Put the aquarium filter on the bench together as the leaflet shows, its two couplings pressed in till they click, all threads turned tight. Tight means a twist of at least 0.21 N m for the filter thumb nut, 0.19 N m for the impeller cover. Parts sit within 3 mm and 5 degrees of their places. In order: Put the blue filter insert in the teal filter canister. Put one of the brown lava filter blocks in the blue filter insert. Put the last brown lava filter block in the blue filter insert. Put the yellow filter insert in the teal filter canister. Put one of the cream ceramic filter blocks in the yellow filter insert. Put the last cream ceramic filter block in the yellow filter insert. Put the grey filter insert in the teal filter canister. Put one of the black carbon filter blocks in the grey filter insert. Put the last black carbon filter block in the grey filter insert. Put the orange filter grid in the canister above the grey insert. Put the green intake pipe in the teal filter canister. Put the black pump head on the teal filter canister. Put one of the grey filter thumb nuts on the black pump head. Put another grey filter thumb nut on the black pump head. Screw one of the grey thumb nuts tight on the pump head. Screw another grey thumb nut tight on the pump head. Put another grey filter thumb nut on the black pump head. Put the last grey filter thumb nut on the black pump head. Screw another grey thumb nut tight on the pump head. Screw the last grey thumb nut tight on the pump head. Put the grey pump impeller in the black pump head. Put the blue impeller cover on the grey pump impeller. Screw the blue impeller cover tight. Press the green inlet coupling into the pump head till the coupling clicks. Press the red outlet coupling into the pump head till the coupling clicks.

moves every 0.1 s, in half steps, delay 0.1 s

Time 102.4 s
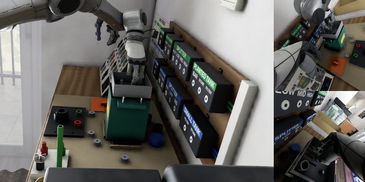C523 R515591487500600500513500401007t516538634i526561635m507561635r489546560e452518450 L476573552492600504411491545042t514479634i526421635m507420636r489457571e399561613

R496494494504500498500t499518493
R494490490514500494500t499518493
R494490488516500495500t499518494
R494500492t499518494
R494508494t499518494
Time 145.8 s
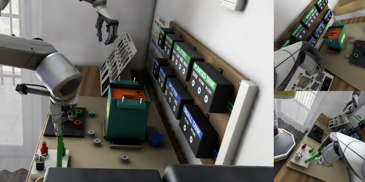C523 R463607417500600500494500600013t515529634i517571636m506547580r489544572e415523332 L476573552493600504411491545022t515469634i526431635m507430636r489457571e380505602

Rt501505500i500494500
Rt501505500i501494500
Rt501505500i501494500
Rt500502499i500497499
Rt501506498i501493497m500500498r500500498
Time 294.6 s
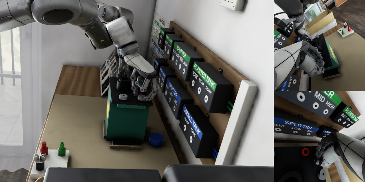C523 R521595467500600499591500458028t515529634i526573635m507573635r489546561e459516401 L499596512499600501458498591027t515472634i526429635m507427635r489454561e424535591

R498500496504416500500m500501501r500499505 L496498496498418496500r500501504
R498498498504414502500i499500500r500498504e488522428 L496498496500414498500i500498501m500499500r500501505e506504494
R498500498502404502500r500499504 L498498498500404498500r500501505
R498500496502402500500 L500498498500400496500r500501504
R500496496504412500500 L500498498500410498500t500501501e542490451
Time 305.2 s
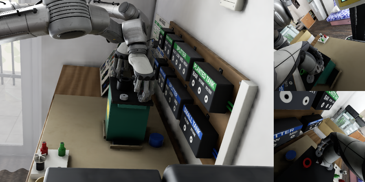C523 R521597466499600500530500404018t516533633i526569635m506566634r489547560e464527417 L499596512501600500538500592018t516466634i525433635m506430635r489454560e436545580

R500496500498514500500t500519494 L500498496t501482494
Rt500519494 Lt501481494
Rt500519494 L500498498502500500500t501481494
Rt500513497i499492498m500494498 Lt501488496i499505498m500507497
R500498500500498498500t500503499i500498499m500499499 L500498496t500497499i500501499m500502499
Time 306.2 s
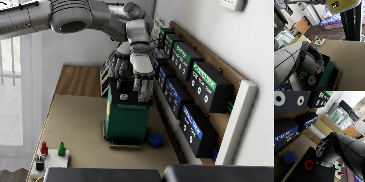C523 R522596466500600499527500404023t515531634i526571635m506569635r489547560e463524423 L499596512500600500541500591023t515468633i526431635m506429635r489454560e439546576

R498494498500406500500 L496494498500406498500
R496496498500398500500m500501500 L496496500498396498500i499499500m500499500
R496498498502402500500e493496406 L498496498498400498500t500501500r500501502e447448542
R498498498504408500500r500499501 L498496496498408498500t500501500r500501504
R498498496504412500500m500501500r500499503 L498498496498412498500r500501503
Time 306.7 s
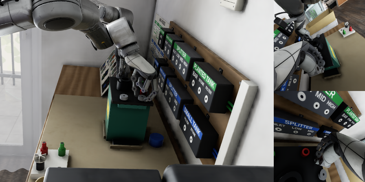C523 R522595467500600499591500459026t515530634i526573635m506571635r489547560e461518402 L499596512499600501456498590027t515471634i525428635m506426635r489454561e425536591

R498500496502416500500e490518424 L496500498498416498500r500501502
R498500498502416500500t500499500m501501500r500499503 L496500498500416498500t500501500i500499500r500501504e500506502
R498500500504408502500m501501500r500498504 L496500498500408498500r500501505
R500498498504400502500r500498504 L498500498500400498500r500501505
R500496494504406500500r500499504e493514466 L500498498502404498500r500500504
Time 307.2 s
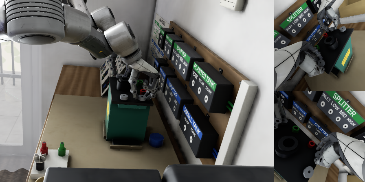C523 R521596467499600498591501542028t515529634i526573635m507573635r489544566e457522381 L499596512499600500404499527029t515472634i525427635m506427635r489456568e422531592

R500496496504416500500m500501500r500500503 L500498498502414498500
R500496500502420500500t500499500r500500503e516552489 L498498500502418498500r500500501
R500498502502416500500e532604489 L498498500502416500500
R500500500502412502500t500500501e540620509 L500500498502412500500i500499500e547482417
R498502496502406504500 L500498498504404500500e545476407
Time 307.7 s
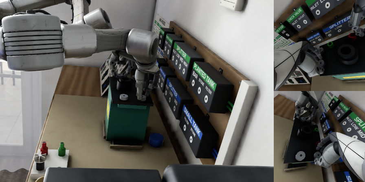C523 R522595467501600499531501595030t515527634i526573635m507574635r489544570e459534374 L499596512500600498415499447029t515472634i525427635m506427635r489456571e433528578

R496500498500396504500 L498498500504396502500
R494500504500396504500 L496500502504396502500e537476395
R494504506500404504500 L496504502504404502500e522454389
R492504504500432502500m500501501 L496498500504432500500e509458412
R492500502498470502500i499501500 L496494500502470500500
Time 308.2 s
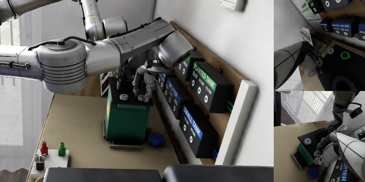C523 R522596467501600501444500583029t515528635i526573635m507574635r489544570e468550394 L500597512500600499489499401030t515472634i525426635m506427635r489456571e442520553

R492498500498492502500r500500501
R494498502
Rt500502500m500499500 Lt500501500i500499500
R498498502i500496500m500496500 Lt500498500i500503500m500503500
R498498502498502500500i500495500m500494500 Lt500497500m500504500
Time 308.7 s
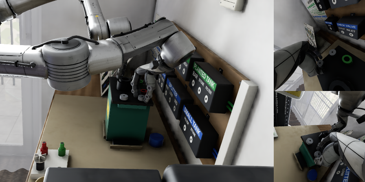C523 R522596466500600500438500579029t515528635i525574635m507573636r489544571e469550399 L499596511500600500496500400030t515472634i525426635m506427635r489456571e442517548

R496498502498504500500i500495500 L496498502500502500500i500504500m500504500
R496498502500504500500t501505499i500500499m500499499 L496498502500504500500t500500501i500504500m500503500
R496498500500524500500t501513497i500498499m500497498r500500498 L496498502500524500500t500498500i501500500m500501500
R496498500500554500500t502521494i499494498m500494497r500500497 L498500502500554500500t501491498i500502499m500503499r500500498
R496496500500580498500t502524492i499492497m500492496r500500497 L498498500500580500500t501484495i499505498m500505497r500500497e478494555
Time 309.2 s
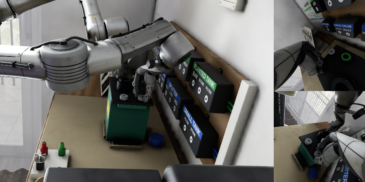C523 R522597466500600499451501587021t515531634i525569635m507568634r489544570e469550396 L499597512499600500482500402023t515470634i526430635m506431635r489456571e441517550

R494496502500600498500t502522493i499492498r500500497 L496498500500600498500t501483495i499506498m500507497r500500497
R494498504502604498500t502522493i499490497m499492497r500500497e466456421 L496498502498604498500t501482494i499506498m500509496r500500497
R496498504502596500500t502521493r500500497 L498496504498596500500t501483495i499507498m500510496r500500497
R496496504502592500500t502522492r500501497 L498496504498590500500t501481494i499508498m500512496r500500497e461516581
R496498504502590498500t502522492r500501497 L498498504498590500500t501481494i499509498r500499497
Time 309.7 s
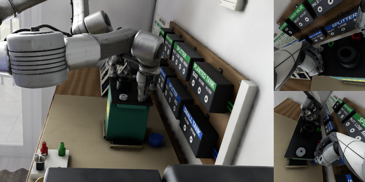C523 R522597466499600499537502593018t516532634i526568635m506566634r489544565e461541375 L499597511499600501412500452019t516467633i525433634m506432634r489456566e433518570

R496498504500588498500t502522492r500501497e498492500 L498496502496590500500t501481494i499508498r500499497
R496498506500594498500t502522493r500501497 L498498502496594500500t501481494r500499497
R496498506500602498500t502522493 L498498502498600500500t501481494e464512549
R498496506500596496500t502522493r500501498 L498498502496598500500t501480494r500499498e473488521
R498496506498584496500t502522493r500501499 L498498502496584500500t501480494
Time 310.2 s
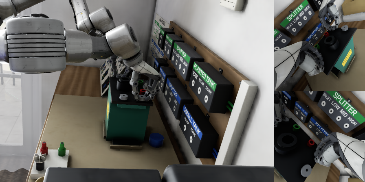C523 R522597466499600500596501529018t516533634i526568634m506566634r489546561e460535375 L499597511499600502408498539018t516468633i526434634m507432635r489455561e422522587

R498496504498576498500t502522493 L500498502498574500500t501480494r499498499e504510502
R498498504498576500500t501521493i498490497 L502498500498574500500t501480494e522562515
R500498504498580500500t501521493 L500498500498580500500t501480494e535612521
R500498504498584500500t501520493m500493497e515490591 L500498502498584502500t501479493m500509496e544616503
R500498502498594500500t501520493 L500498502500594502500t501479493
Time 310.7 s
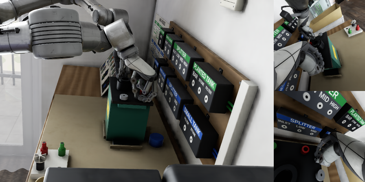C523 R521597466499600500590501456018t516533634i526568635m506566634r489547560e465533392 L499597512500600501460499591018t516468634i526434634m507433635r488453560e423531591

R500498500498606500500t501520493e506486616 L500498498500604502500t501480494m499510496
R500498500496604500500t501521493e492466626 L500498498500602502500t501481494m499511495
R500498500496594500500t501522493e482462625 L498498498500594502500t501481493
R500496500498560498500t501522493e485480586 L498498498500560502500t501481494
R500496500498524498500t501521493 L500498496502524502500t500481494
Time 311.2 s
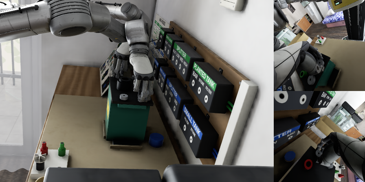C523 R521597467499600500522500403018t516533634i526568635m506567634r489547560e464526420 L499597512501600499546500589018t516467634i526433635m506432635r488453560e438547578

Rt501521493i498489497 Lt500481494
Rt501520493 L498498496502500502500t500481494
Rt501517495i498490497m501493498 Lt500484495i498507498m500509497
R500496498500498500500t500507498i499496499m500497499e500500510 Lt500493498i499503499m500504499
Rt500499500i500500499m499500500e498496512 L498496498502496500500t500501500i500499500m500499500
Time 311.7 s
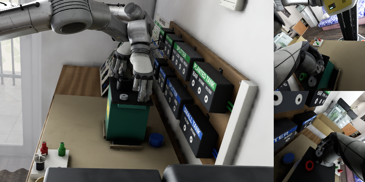C523 R521597467500600499518499402019t516533634i526569635m506567635r489547560e463525425 L499597512500600500550500586019t516468634i525433635m506432635r488453560e440548575

R502496498500498500500i500501500e496494514
R500496500500494500500m500501500e494492510 L498496498500494500500i500499500
R498494498500470500500t500500499i500501500m501501499e494484486 L498496498500470500500t500500499i500499500m500499500
R500494498502440500500t500498500i500502500m501503500 L498494498500440500500t500502500i500498500m500498500
R498494498502414500500i500503500m501503499 L498494498500414498500i500498500
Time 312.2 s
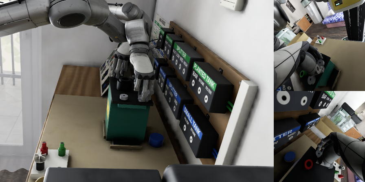C523 R522596467499600499534500406023t515531634i526571635m506570635r489547560e461520424 L499596512500600500534500594023t515470633i526430635m506430635r488453560e438547578

R496494498502398500500t500498500i500501500 L496496498500396498500e442462564
R496496498502400500500t500499500 L496496498500398498500m500498500r500501503
R496498496502408500500t500499500m500501501r500499503 L496496498498408498500i500498500r501503506e453440529
R498500496502414500500m500500501r500498504 L498498498498412498500t500501500m501498500r501503507
R500500496504416500500r500498504 L498498498498416498500r500502506e476448501
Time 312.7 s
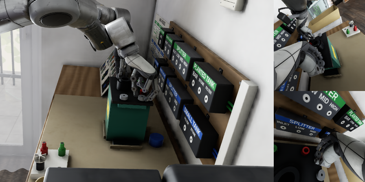C523 R522596467499600498595500468028t515529634i526572635m506573635r489546562e460516401 L499596512499600501448498586028t515472634i526428635m506427635r489455565e424535591

R500500496504416500500t500499500i500501500m500501500r500499505 L496498498498418498500r500501505e494494504
R498498498504412500500r500499506 L496500496500412498500r500500503e512528502
R498498500502404502500r500499505 L498502500500402498500r500500502
R500498498502402502500 L500498498500400496500
R500498496504410500500r500500502 L500496498502410496500
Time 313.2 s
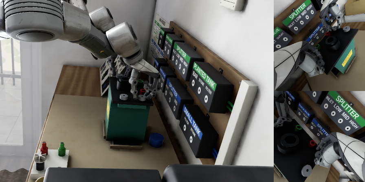C523 R521596467499600498586502550029t515528634i526573635m506573635r489543570e457521381 L499596512499600499401499517029t515472634i526427635m507426635r489457571e423532591

R500496496504418500500e509542480 L500498498502418498500
R500496500504420500500e527590483 L498498498502416500500e546484431
R498498502502416502500e538626495 L498498500502412500500
R498500496502410502500 L500498498504410500500e545472411
R498502496502400504500 L500498500504400500500
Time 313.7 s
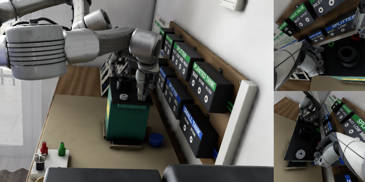C523 R522596467501600499523501597030t515527634i526573635m506574635r489544571e461538375 L499596512500600499420499440029t515472634i526427635m507426635r489457571e434529577

R496500502500394504500 L496496500504394500500e539472395
R494504504500398504500m501501501 L496502500504400502500e526450385
R494506504500414504500 L496500502504414500500e513448392
R494504504498450502500 L496496500502450498500e506470432
R494498504498484502500 L498494500502484500500
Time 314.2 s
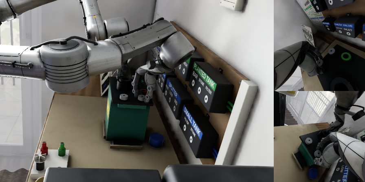C523 R522597467500600501441499581030t515527634i526573635m507574635r489544571e469550396 L499597511500600500494500400029t515472634i526427635m507426635r489457571e441518550

L496496502
R494498500
hold
hold
Rt500501501i500499501m500498500 Lt500499500m500501500
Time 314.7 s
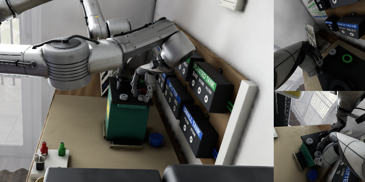C523 R522596467499600500439500579030t515527634i526573635m507574635r489544571e469550400 L499597512500600500496500400029t515472634i526427635m507426635r489457571e441516547

R498498500500502498500t501504501i500496501m500495500 L498496500500502500500t501496500i500503500m500504500
R498498500500504498500t501505500i500495500m500495500 L498496500500504498500m500504500
R496498500500508500500i499497499m500498499 L498498500500510498500i500503500m500504500
R496498502500534500500t501510497i499496498m500497498r500500498 L498498502500534500500t500501500i500499500m500499500
R496498502500566500500t502517495i499493498m499494497r500500497 L498498502498564500500t500492498i499502499m500503498r500500499
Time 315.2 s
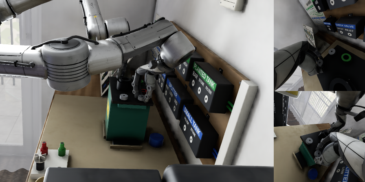C523 R522597467500600500444500583023t515530635i526569635m507569635r489544571e469550398 L499597511500600501489501401023t515470634i526430635m507430635r489457571e441516548

R494496500500590500500t502522493i499491497m499491497r500500497 L496498502498590500500t501483495i499506498m500507497r500500497e474498569
R496496502500604498500t502522493i498490497r500500497 L496498502500604500500t502478493i499509497m499510496
R496498502502602498500t502521493r500500497 L496498502500600500500t501480494i499508498r500500497
R496498504502594498500t502520493r500500497e471446455 L498498504498594500500t501481494m500510496r500500497e463516585
R496498504502590498500t501521493r500501497 L498498504496590500500t501481494m500511496r500500497
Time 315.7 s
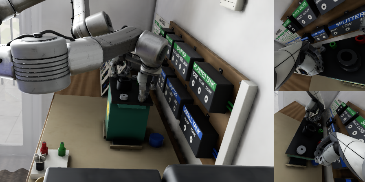C523 R522597466500600499527501596019t516533634i525569635m506567634r489544566e462544376 L499597511499600501418500443019t516467633i526432634m506431634r489457567e434516566

R496498504502590498500t501521493i499490497r500501497 L498498504496590498500t501481494r500499497
R496498504500590498500t501521493r500501497e502502504 L500498504498590498500t501481494r500499497e460522569
R496498504500596498500t501521493r500501497 L500498504498596500500t501481493r500499497
R498498504502602498500t501521493 L500498502498602500500t501480493m500509496r500499497e469504539
R498498506500592498500t501521493r500501499 L500498502496594500500t501480494e480486513
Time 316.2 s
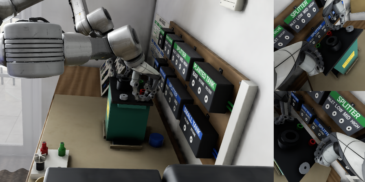C523 R522597466499600500592501540019t516533634i526568635m506567634r489545561e460537374 L499597511499600501404499528019t516467633i525433634m506432634r489455562e423520585

R498496506498580498500t501521493r500501499 L500498504498580500500t501480494r500499499
R500498504498574498500t501521493 L502498502498572500500t501480494r500498499e510530508
R500498504498576498500t501521493 L502498500498576500500t500480494r500499499e527590525
R500498504498582500500t501521493e515486587 L502498500498582500500t501480493m501509497e539622521
R502498504498590500500t501521493e513486596 L502498500498588500500t500480493
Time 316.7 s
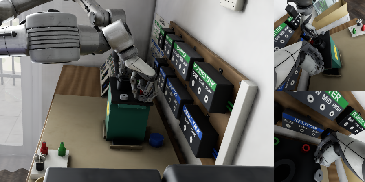C523 R521597466500600500594500465019t516533634i526568635m506567634r489546560e465535389 L499597512500600501451499587019t516467634i525433634m506432634r489453560e422526590

R500498502498600500500t500521493 L500500500498600502500t500480493
R500498502498604500500t500521493e502480620 L500500498500606502500t500481494
R500498502498600500500t500521493e486456628 L500500496500600502500t500481494
R500496500498582500500t500521493e482464612 L498500496500582502500t500481494
R500496500498546500500t500521493 L498498496500546502500t500481494
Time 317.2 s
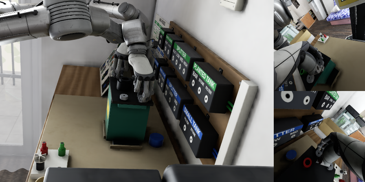C523 R521597467500600500530501405019t516533634i526568635m506567634r489546560e465528417 L499597512501600500538500592019t516467633i526432634m507431635r489453560e436545581

Rt500520493 Lt500481494m499511496
Rt500520493m500492496 L498498494502502502500t500481494
Rt500520493 Lt500481494
Rt499520494i498489497 Lt500481494
Rt499513496i499493498m500495498 Lt500487496i499505499m500507497
Rt500503500i500498500m500499500e496496514 L498498496t500497500i500501500m500502500
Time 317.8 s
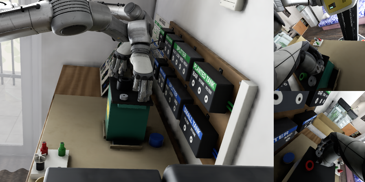C523 R521597467499600500518500402019t516533634i525569635m506567634r489546560e463526424 L499597512500600500550500587019t516467634i526433634m506431635r489453560e440547575

R500496500500498498500t500499500i501500500m500501500 L498498498500498500500t500501500i500499500m500499500
R500496500500496498500i500501500e496492514 L498498498500496500500
R500496498500486500500t500500499e494486504 L500498498500486500500i500499500m500499500
R498494498500458500500t500500499i500501500m500501500 L498496498500458500500t500500499i500499500m500499500
R498492498502430500500t500498500i500503500m500503500 L496494498500428500500t500502500i500498500m500498500
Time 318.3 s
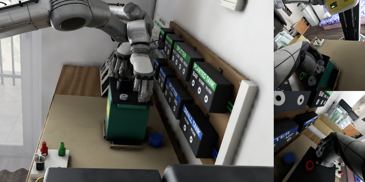C523 R522597467500600499523499403023t515531634i526570635m506569635r489546560e462522425 L499597512500600500545500589023t515469634i526430635m506430635r489453560e439546577

R496494498502408500500 L496492498500406500500
R496496498502398500500i500501500 L496494498500396498500e442452556
R496498498502402500500r500499503 L498496496498402498500t500501500m500499500r500501502
R498498496502410500500t500499500i500501500m500501500r500498506 L498498496498410498500e459436519
R500500498502414500500i500501500r500497507 L498500498498414498500r500501503
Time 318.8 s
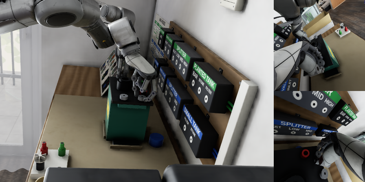C523 R522596467500600499587500451027t515529634i526572635m506572635r489546561e460517403 L499596512499600501464499593027t515471634i526428635m506428635r489454560e425536591

R498500498504416500500m501501501r500498507 L496498498498418498500t500501500r500501505
R498500498504416500500 L494498498500418498500i499499500m501499500r500501506e500510504
R498498496502410500500r500500503 L496498498500410498500r500501506
R498500498502400502500 L500500498500400498500r500501504
R500496498504404502500e491512466 L500498496500402496500i500499501r500501503
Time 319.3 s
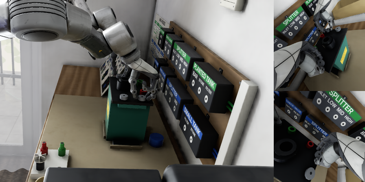C523 R521596467500600498595501531029t515528634i526573635m507573636r489543570e458521382 L499596512499600500407499538028t515472634i525428635m507427635r489456568e422530592

R500496496504414500500r500500501 L500498498502412496500
R500494498504420500500e517558483 L498498500502418500500
R500496502502418500500e533610483 L498498500502416500500
R500500498502414502500e540626505 L500500498502412500500
R498502496500406504500 L500500498504406500500e547478407
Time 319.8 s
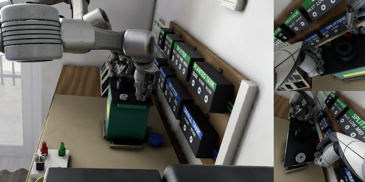C523 R522595467501600499540501592030t515527634i526573635m507573636r489543571e459534375 L499596512500600499410499456029t515472634i525426636m507426635r489457571e432528578

R498500500500396504500 L498498500504396502500
R494500504502394504500m500502500 L496498502502396502500e537478397
R492506506500402504500 L494502502502404502500e522456389
R492504504498428502500m500503500 L496500502504428500500e511456406
R492500502498466502500 L496496500504466500500
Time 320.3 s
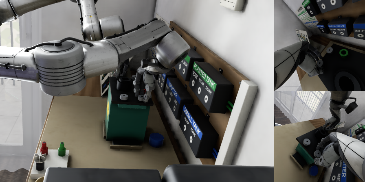C523 R522596466501600501451500587029t515528634i526573635m507573635r489543571e468550393 L499597512500600499481499402029t515472634i525426636m507426635r489457571e441520554

R494498502m500500501
Rm500499500
L498498500500500500500
hold
Rt500501500i500499500m500498500 Li500503500m500502500
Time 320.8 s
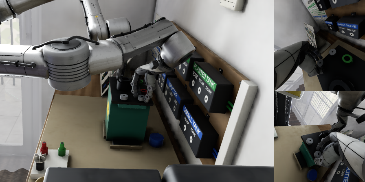C523 R522597467500600500438500579030t515528634i526573635m507574635r489543571e469551400 L499597512500600500496500400029t515472634i525426636m507426635r489457571e442517548

R496498500500502500500t501504500i500495500m500496500 L498498502t501497501i500506500m500505500
R496496500m500495500 L498498502500502500500
R496496500500504500500t500501500i499500500m500501500 L498498502500504500500t501496500m500504500
R496498500500510500500t500505498i499500499m500499499r500500499 L496498502500508500500t500496499i500503499m500501499
R496498500500534500500t501514496i499495498m500495498r500500497 L496498502500534500500t501488497i499506498m499505498r500499498
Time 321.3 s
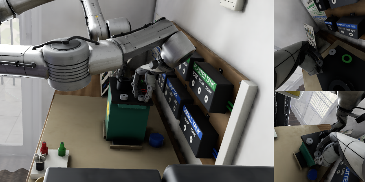C523 R522596467500600500440500580024t515529634i526570635m507570635r489543571e469551399 L499597512500600500495500400023t515470635i525432636m507431635r489457571e442517548

R496498500500564498500t502522493i499491497m500491496r500500497 L498498500500566498500t502481494i499509497m499508497r500500497
R496496500500590498500t501520494r500500497e475482407 L496498502498590498500t502479493i499509497m500509497r500500497e474496567
R496496502500604498500t501519494i499490497m499493497r500500497 L496498502498604500500t502479493i499509497r500500497
R496498504502602498500t501519494m499494498r500500497 L498498504500602500500t502478493i498510497m500510496r500500497
R496498504502594500500t501519494i498489497r500500497e471448455 L498498504498594498500t501479493r500500497e461516585
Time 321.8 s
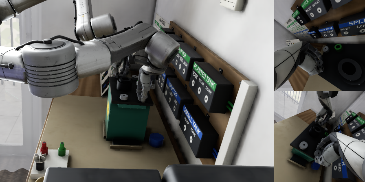C523 R522597466500600498500502600019t516533633i526569635m507567634r489543567e464546379 L499597511500600500436500423018t516467634i526434635m507432635r489456567e436516562

R496498502502590500500t501520493m500493498r500501497 L498498504498590498500t501479493r500499497
R496498504500590498500t502520494r500501497e488470492 L498498504498590500500t501481494i499509497m499509496r500499497
R496498504500590498500t501520494r500501497e502504502 L498498504498592500500t501483495i499508498m499508497r500499497
R496498504500596498500t501520493r500501498 L498498504498596500500t501484495i499507498m500507497
R496498504500602498500t501520493 L498498502498600500500t500485496i499506498m500506498r500499498e467504539
